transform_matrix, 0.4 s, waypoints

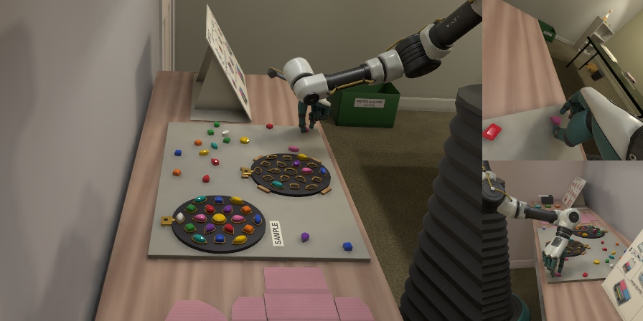R 205 -597 829, -1 0 -100, -88 -48 1, 15, tips 15 26 124, 15 68 126, 6 43 74, -10 41 66, -22 39 60. Base. Camera 951 680 1510, -34 -81 -49, -93 35 6
matrix: 0.481 -0.877 -0.007 0.205 -0.877 -0.481 0.001 -0.597 -0.004 0.005 -1.000 0.829; gripper: 0.015; thumb: 0.015 0.026 0.124; index: 0.015 0.068 0.126; middle: 0.006 0.043 0.074; ring: -0.010 0.041 0.066; little: -0.022 0.039 0.060
base: 0.000 0.000 0.000

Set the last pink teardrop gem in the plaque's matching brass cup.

matrix: 0.482 -0.876 -0.006 0.205 -0.876 -0.482 -0.001 -0.597 -0.002 0.006 -1.000 0.826; gripper: 0.005; thumb: 0.015 0.032 0.124; index: 0.016 0.058 0.125; ring: -0.010 0.041 0.065; little: -0.021 0.039 0.060
